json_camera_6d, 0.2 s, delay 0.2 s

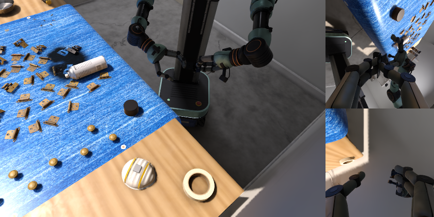R 59 -155 911, 74 67 -7, 67 -73 12, 66, tips 0 -42 145, 12 41 146, -12 41 147. L 147 -173 868, -66 1 75, -73 -24 -64, 0, tips 0 5 144, 12 -7 146, -12 -7 146. Camera 1598, 5 -59 -81
{"right": {"position": [0.059, -0.155, 0.911], "rotation": [-0.032, 0.140, 0.990, 0.672, -0.730, 0.125], "gripper": 0.066, "thumb": [0.000, -0.042, 0.145], "index": [0.012, 0.041, 0.146], "middle": [-0.012, 0.041, 0.147]}, "left": {"position": [0.147, -0.173, 0.868], "rotation": [-0.172, 0.971, -0.169, -0.729, -0.241, -0.641], "gripper": 0.000, "thumb": [0.000, 0.005, 0.144], "index": [0.012, -0.007, 0.146], "middle": [-0.012, -0.007, 0.146]}}

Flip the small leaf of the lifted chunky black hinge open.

{"right": {"position": [0.060, -0.155, 0.914], "rotation": [-0.033, 0.140, 0.990, 0.672, -0.730, 0.125], "gripper": 0.066, "thumb": [0.000, -0.042, 0.145], "index": [0.012, 0.041, 0.147], "middle": [-0.012, 0.042, 0.147]}, "left": {"position": [0.147, -0.173, 0.868], "rotation": [-0.172, 0.971, -0.169, -0.729, -0.240, -0.641], "gripper": 0.000, "thumb": [0.000, -0.021, 0.128], "index": [0.012, 0.020, 0.130], "middle": [-0.012, 0.019, 0.131]}}
